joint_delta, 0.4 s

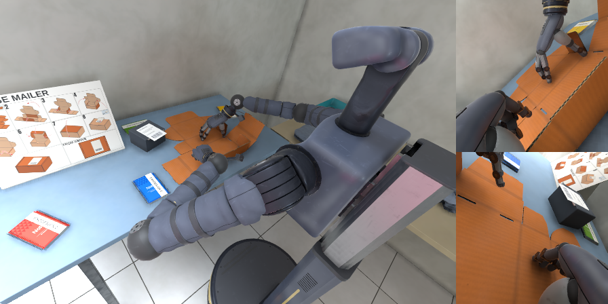R joints 62 26 -72 69 89 -55 -42, 608 -60 14, 2 3 -100, 29 96 3, 96, tips 15 -14 122, 21 106 124, 4 105 124, -13 107 121, -27 102 104. L joints 32 47 -66 130 -1 -66 64, 461 103 43, 33 -9 -94, -90 27 -34, 59, tips 15 5 124, 15 -95 127, 6 -44 74, -10 -40 66, -22 -39 60. Torso joints 669. Base. Camera -71 521 703, 52 -55 -65, -62 -77 15

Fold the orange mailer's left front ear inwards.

R494484492469498495488500t501502501m499503502r500500500l499502499 L643514447390783676262488t500488502i500505500m500500497r500500497l501500497 T499 B500500500
